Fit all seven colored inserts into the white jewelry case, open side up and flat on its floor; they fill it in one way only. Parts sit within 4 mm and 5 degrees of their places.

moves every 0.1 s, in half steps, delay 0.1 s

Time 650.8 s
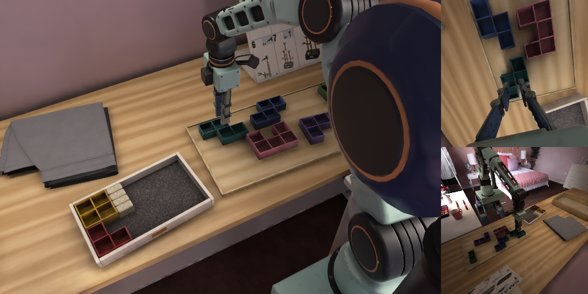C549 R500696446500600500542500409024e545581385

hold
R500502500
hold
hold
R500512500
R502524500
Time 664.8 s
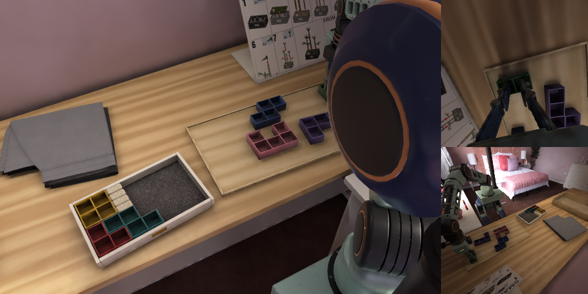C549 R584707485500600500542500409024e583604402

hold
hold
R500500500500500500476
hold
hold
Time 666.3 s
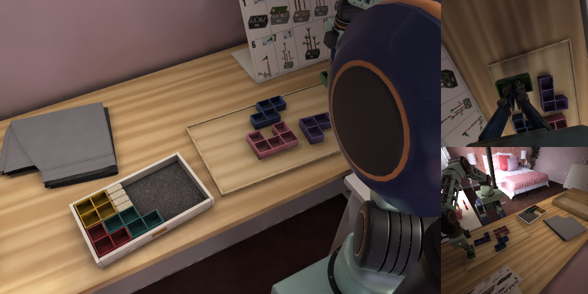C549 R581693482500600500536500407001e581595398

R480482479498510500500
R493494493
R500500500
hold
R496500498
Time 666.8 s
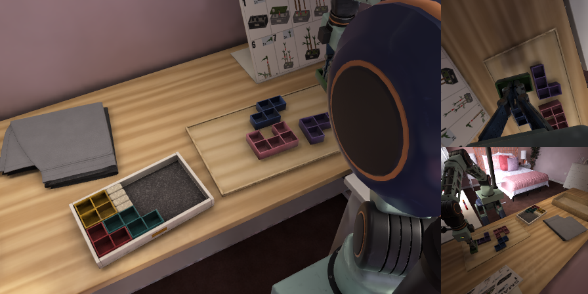C549 R576688478500600500528500404001e579589394

R480500483500506500500
R460500465502514500500
R443500444500520500500
R432500433500524500500e459450460
R428500432500526500500e457452460
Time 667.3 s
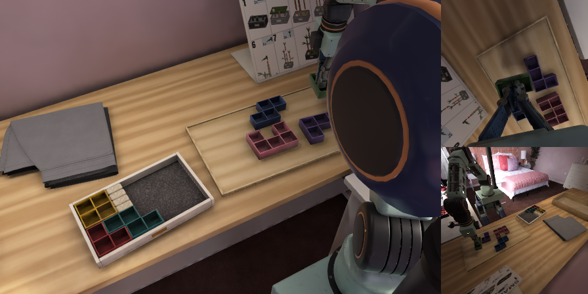C549 R568688470500600501519501402001e575582390

R424498430498526502500e459458460
R425498428498526502500e463464461
R424500430498526500500
R424500430498526500500
R424500430498526502500
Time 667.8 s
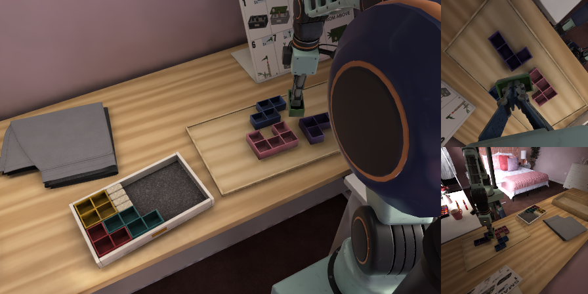C549 R548688451501600501495501400001e564570378

R426500430500526502500
R426500430500526500500
R426500430498526500500
R424500430498526502500
R424500430498524502500
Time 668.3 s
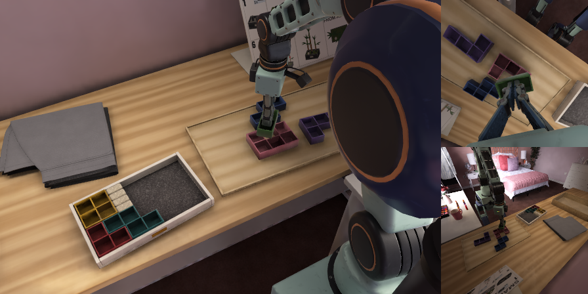C549 R528688432501600501470501405001e554564368

R425500428500526502500
R425500428500526500500
R424500430498526500500
R424500430498526502500
R424500430500526502500
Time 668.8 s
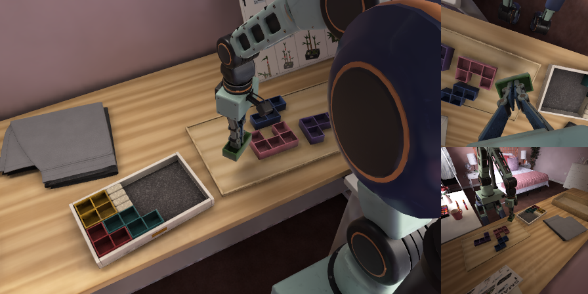C549 R507688413501600500448501415001e546561358

R424500430500526502500
R426502430498526502500
R426504430498526502500
R426506430498526500500
R432508435500524500500
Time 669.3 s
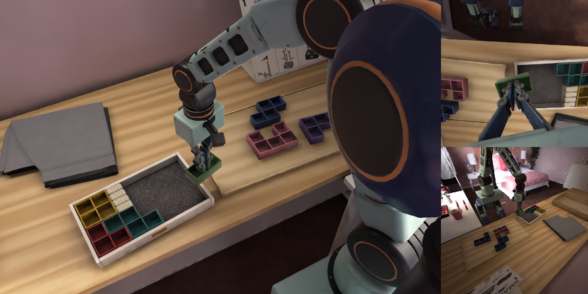C549 R487689394500600500428500430001e537561351

R441508444500520502500
R453506456500516502500
R466508469498512502500
R482522486
R494536497
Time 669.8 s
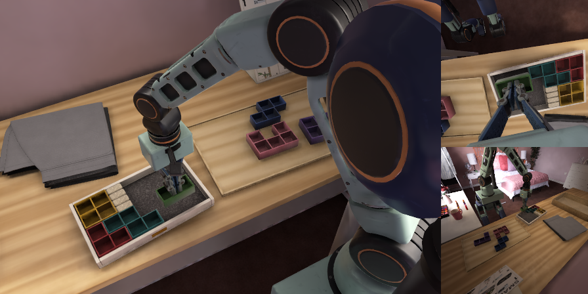C549 R472691380501600500417500444001e529563347

R500534500500500500500
R502522500
R502514500
R500510500
R500506500
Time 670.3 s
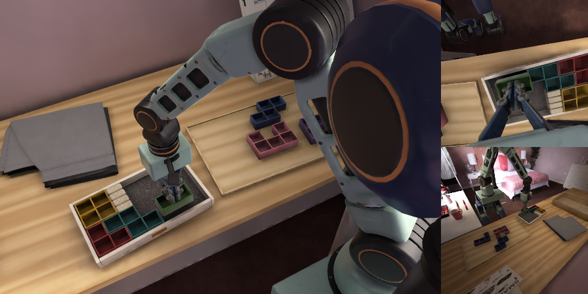C549 R471698379500600499417500445001e525566349

hold
hold
R502504500
R502510498
R502512498
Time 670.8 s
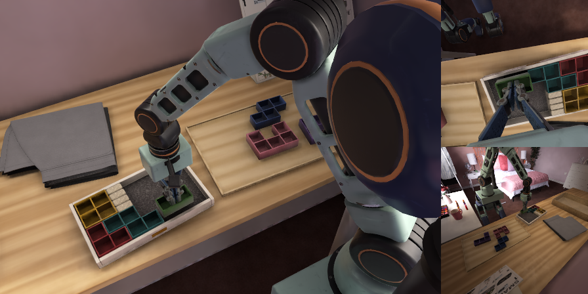C549 R471700379500600499417500444001e525566350

R500510500
R500512500
R500518500
R500524498
R498524498
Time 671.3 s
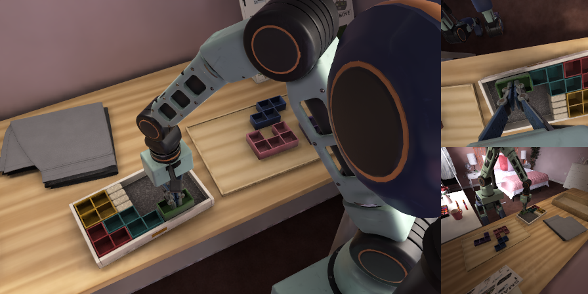C549 R472704379501600499417500444001e523568351

R498522498
R500516498
R500512498
R500508498
hold
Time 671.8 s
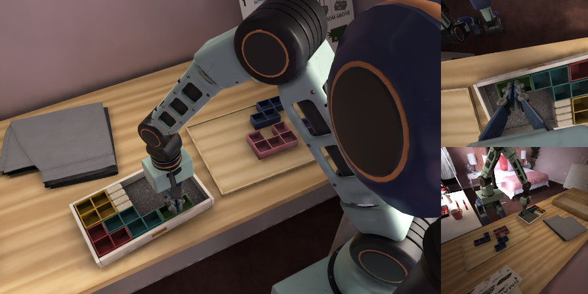C549 R471708379500600499417500444001e520570352

hold
R500504500500500500518
hold
hold
hold
hold
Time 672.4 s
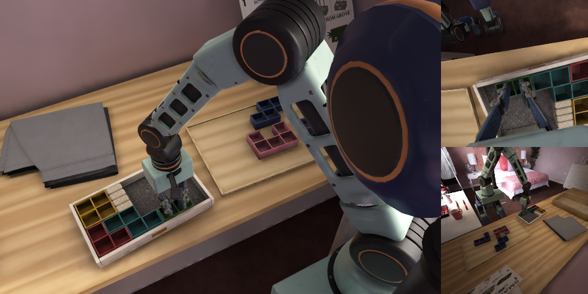C549 R471709379501600499417500444024e520570352

hold
R500486500
R500462500
R505442505500504500500
R518434514500512500500
R529434526500518500500
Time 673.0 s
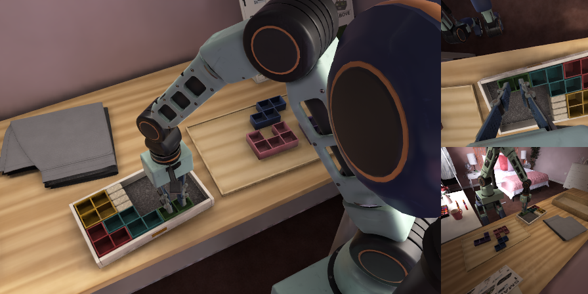C549 R472702379500600500416500445024e524567350

R536440531500518500500
R531460524500512500500
R517482512500506500500
hold
hold
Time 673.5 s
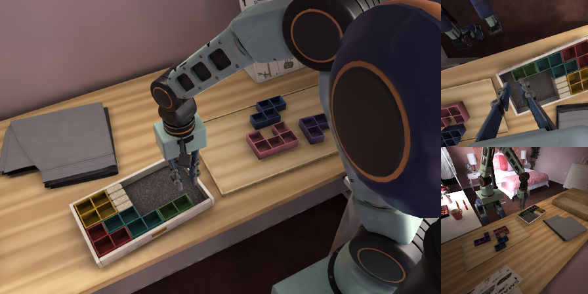C549 R479689385499600500410499456024e534561347

hold
hold
R520500517
R544500536500502500500
R564500551500504500500
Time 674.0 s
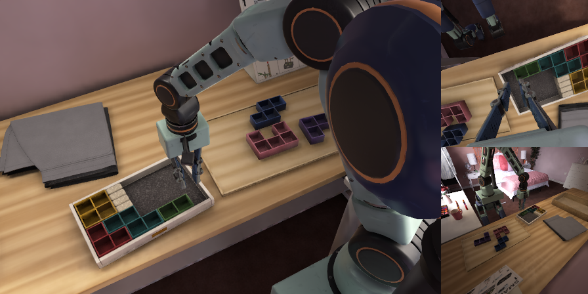C549 R482689387500600500410500456024e534560347

R575500558
R581500563500504500500
R580498565
R581498563502504498500
R581500561
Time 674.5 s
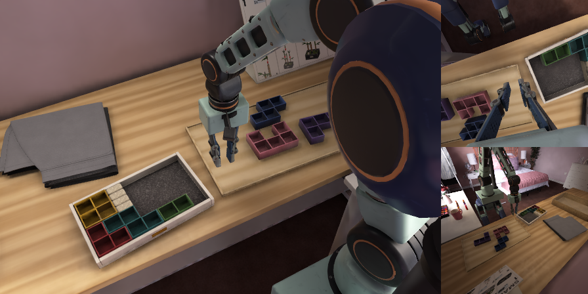C549 R503689404499600500409499460024e542559352

R581500563500504498500
R582500565
R582500565500504500500
R581500563
R581500563502504498500
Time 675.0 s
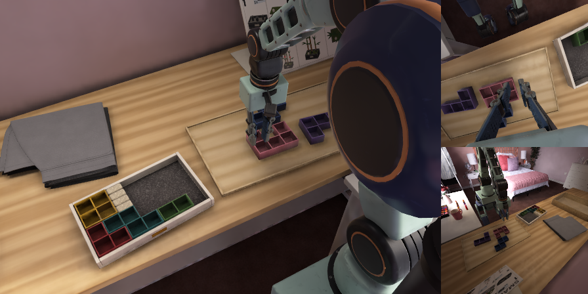C549 R526689421500600500407499463024e549560358

R583500563502504498500
R581500563500504500500
R583502563500504500500
R581504563
R581508563502504498500
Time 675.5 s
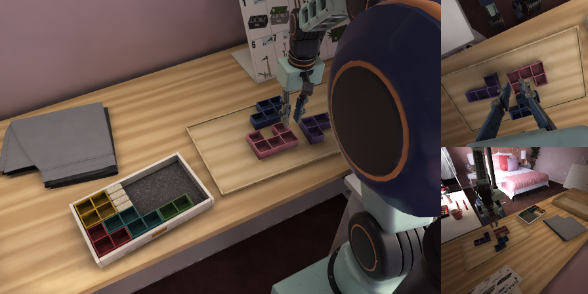C549 R548689438499600500406499466024e556564368

R573512558
R564514551
R551512539500502498500
R535512527
R516524514502502500500
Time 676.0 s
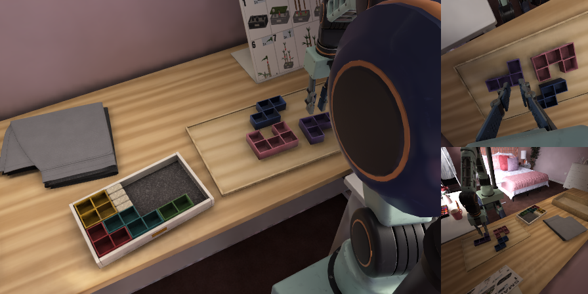C549 R565692452500600499405500468024e562571379

R505536505
R500530500
R498516500
hold
hold
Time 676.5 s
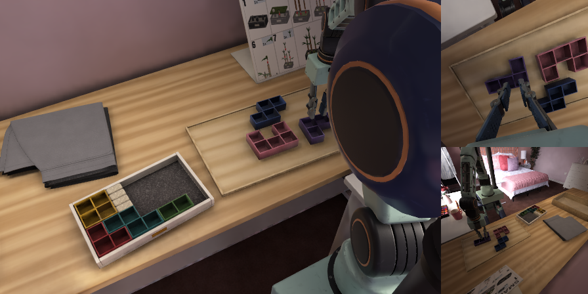C549 R567698453500600500405500469024e563574383

hold
R502512500
R502526500
R502534500
R500534500
R500528500
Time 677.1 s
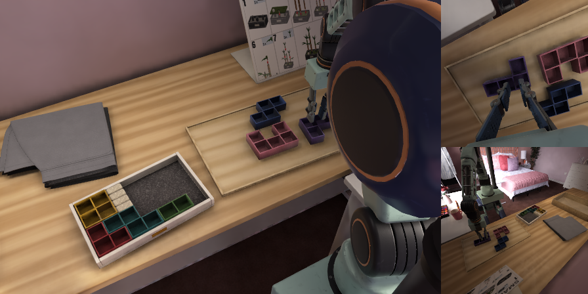C549 R567703453500600500405500469024e563577385

R500522500
hold
hold
R500500500500500500476
hold
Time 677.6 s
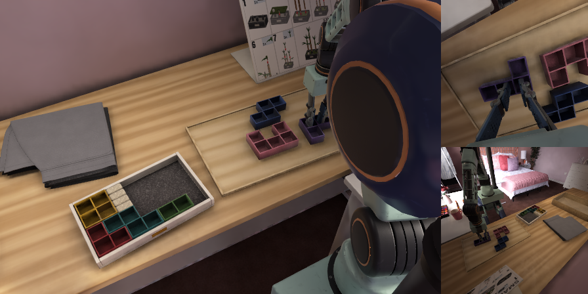C549 R567708453500600500405500469024e563579387

hold
hold
hold
hold
R500498500
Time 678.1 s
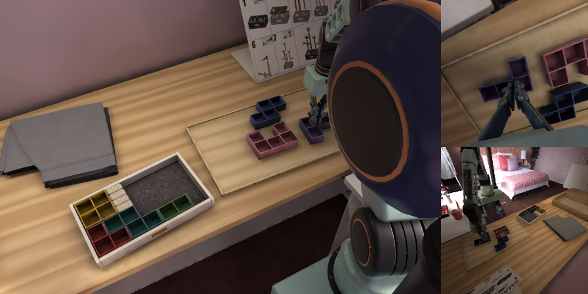C549 R567708453500600500405500469002e563579387

R500488500
R500474500
R500454500
R498440498500498500500
R485438490500486500500
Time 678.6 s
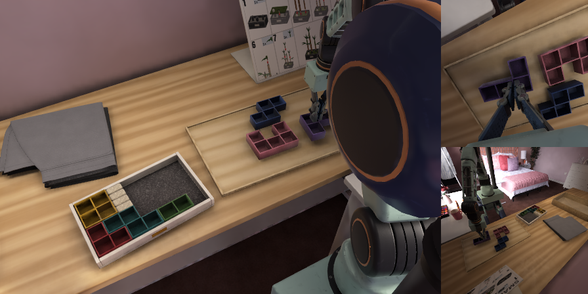C549 R567702453500600500405500469002e563576385

R470448482500474498500
R460460479498470498500
R461468477498472500500
R476482485498484500500
R491494495500494500500
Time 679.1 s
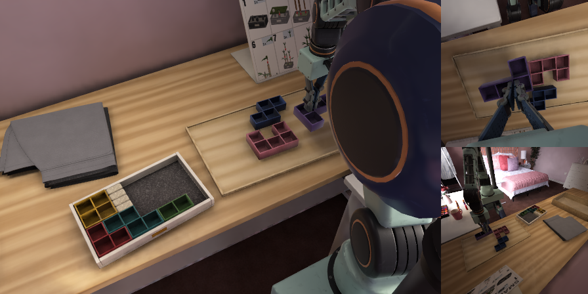C549 R559689448500600500414501449002e562569376

hold
hold
R479500487500492500500
R455500474500482500500
R434500461500472500500
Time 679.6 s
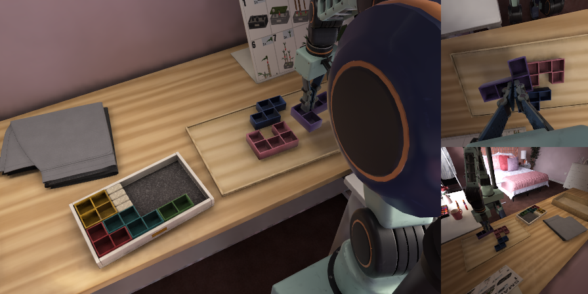C549 R557688447500600500416500445002e561568374

R423500454500466500500
R418500449500466500500
R414498449498464500500
R418500449498464500500
R418500451500466502500
